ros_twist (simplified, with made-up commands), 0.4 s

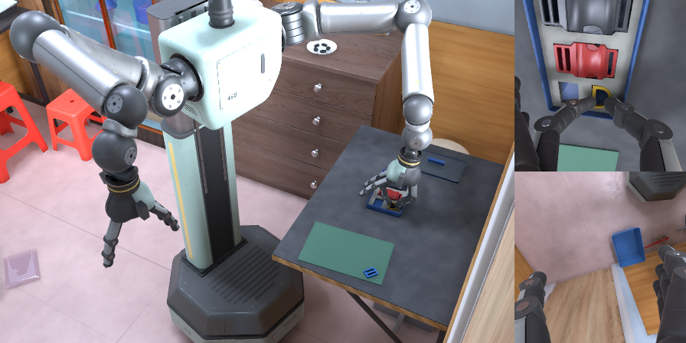R 361 -526 1136, 0 0 -100, 0 100 0, 126, tips 0 -75 145, 23 74 147, 0 74 147, -23 74 147. L 528 190 831, -7 -13 -99, 94 32 -11, 9, tips 0 14 144, 23 -92 137, 0 -12 146, -23 -92 138. Base. Camera 1080 -859 1972, -55 51 -66, 71 71 -4

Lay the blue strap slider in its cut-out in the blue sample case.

right_twist: {linear: {x: 0.000, y: 0.000, z: 0.000}, angular: {x: 0.00, y: 0.00, z: 0.00}}
right_gripper: {position: 0.126}
right_thumb: {thumb_x: 0.000, thumb_y: 0.000, thumb_z: 0.000}
right_index: {index_x: 0.000, index_y: 0.000, index_z: 0.000}
right_middle: {middle_x: 0.000, middle_y: 0.000, middle_z: 0.000}
right_ring: {ring_x: 0.000, ring_y: 0.000, ring_z: 0.000}
left_twist: {linear: {x: 0.003, y: -0.001, z: 0.026}, angular: {x: 0.00, y: 0.00, z: 0.00}}
left_gripper: {position: 0.015}
left_thumb: {thumb_x: 0.000, thumb_y: 0.000, thumb_z: 0.000}
left_index: {index_x: 0.000, index_y: -0.003, index_z: -0.002}
left_middle: {middle_x: 0.000, middle_y: 0.000, middle_z: 0.000}
left_ring: {ring_x: 0.000, ring_y: -0.004, ring_z: -0.003}
cmd_vel: {linear: {x: 0.000, y: 0.000}, angular: {z: 0.000}}
